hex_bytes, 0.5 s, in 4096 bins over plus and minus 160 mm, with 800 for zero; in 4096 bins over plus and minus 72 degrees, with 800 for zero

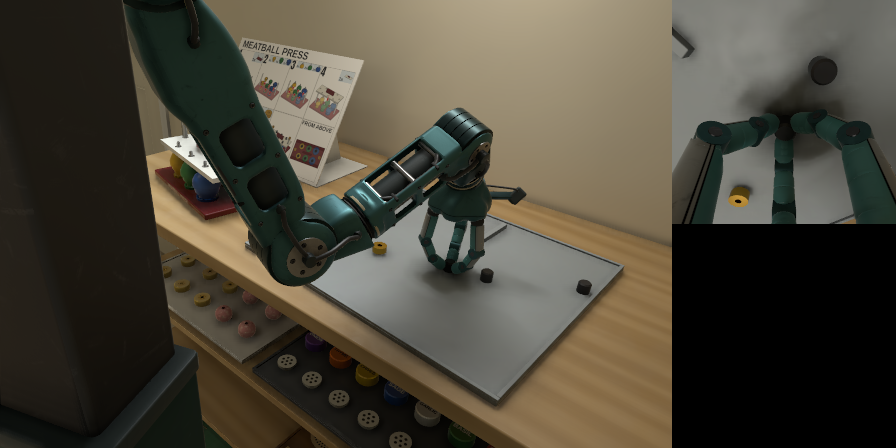R 205 441 714, 0 100 0, -44 0 -90, 13, tips 0 -14 152, 14 8 151, -13 7 152. Base. Camera 468, 2 47 88, 100 -3 0

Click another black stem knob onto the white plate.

800801768800800800E028008217E67DC7ED7CE81E7E97DC800800800
